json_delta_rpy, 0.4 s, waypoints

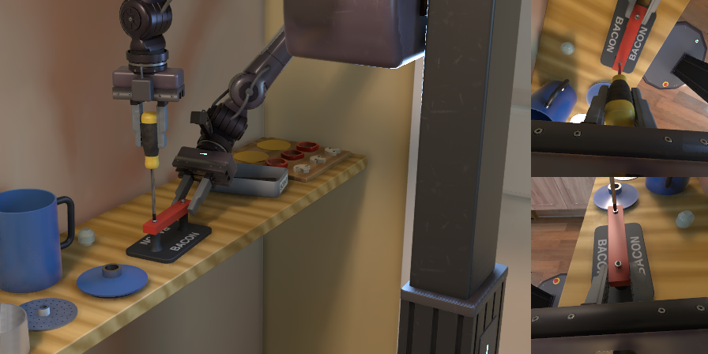R 432 -60 902, -9 83 -56, 99 11 0, 25. L 419 49 1062, 0 0 -100, -93 -37 0, 28. Base. Camera -477 1168 1500, 48 -81 -33, -86 -52 1

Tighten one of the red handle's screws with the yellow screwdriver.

{"right": {"position": {"x": 0.3, "y": 0.0, "z": 0.2}, "grip": 0.00}, "left": {"position": {"x": 1.6, "y": 0.7, "z": -3.6}, "rotation": {"roll": -0.3, "pitch": -0.4, "yaw": -51.9}, "grip": 0.00}}
